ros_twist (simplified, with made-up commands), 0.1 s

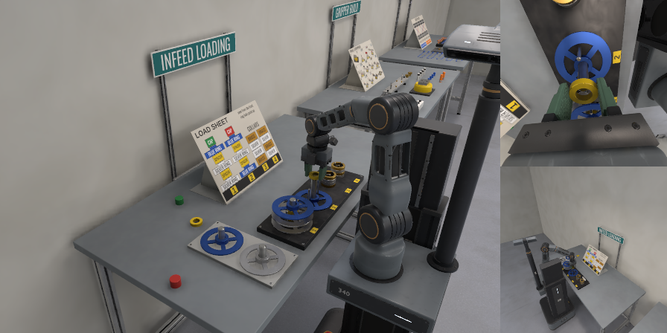R -109 -298 134, 1 1 -100, 0 100 1, 42. Base. Camera 1013 201 824, -72 -50 -48, -57 82 -1

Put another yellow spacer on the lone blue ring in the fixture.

twist: {linear: {x: 0.003, y: -0.003, z: -0.091}, angular: {x: 0.00, y: 0.00, z: 0.00}}
gripper: {position: 0.030}
cmd_vel: {linear: {x: 0.000, y: 0.000}, angular: {z: 0.00}}
